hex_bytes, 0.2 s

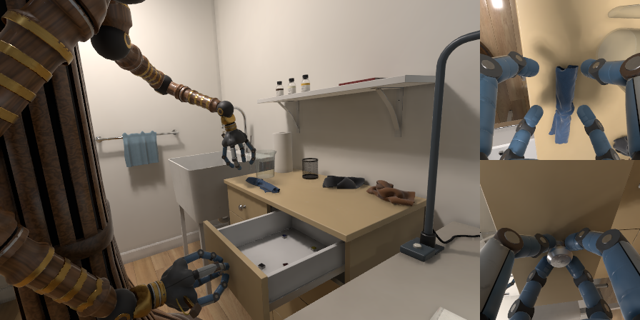R -89 450 651, 77 14 62, -52 70 48, 26, tips 0 -21 178, 22 1 178, 0 25 178, -25 1 179. L -9 241 1219, 21 97 12, 25 -17 95, 80, tips 0 50 179, 50 0 179, 0 -50 179, -50 0 179. Base. Camera 494, -1 18 98, 100 7 0

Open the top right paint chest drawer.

800800800800800800DEF8067878398BA7EE8678008C986771E80187480080080080080080097E800800800800800800800800800800800800800800800
